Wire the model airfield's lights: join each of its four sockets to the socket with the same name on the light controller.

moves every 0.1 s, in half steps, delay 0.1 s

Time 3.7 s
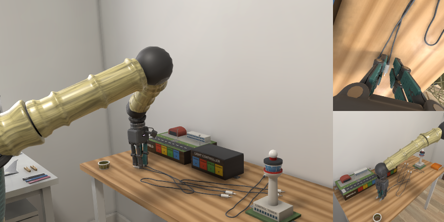C512 R466641643500600500442500419020e490528538

R500520500
R500516500
R498510501
hold
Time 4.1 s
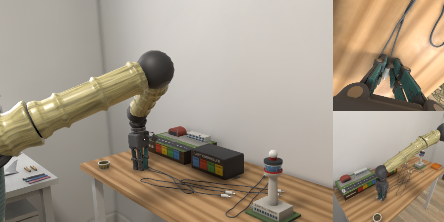C512 R466644643500600500442500418020e490530539

hold
R500504500500500500490
R500504500500500500490
R500502500501500502482
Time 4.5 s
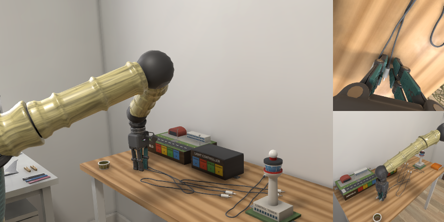C512 R466644643500600500442500418011e490530539

R498502501
R498502501500500500500
hold
hold
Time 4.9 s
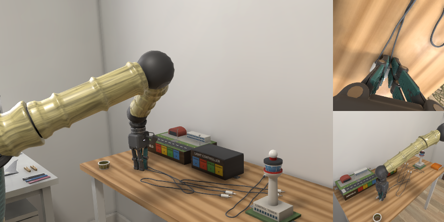C512 R466644643500600500442500418011e490530539

hold
hold
R500496500
R500486500
R500470500500504500500
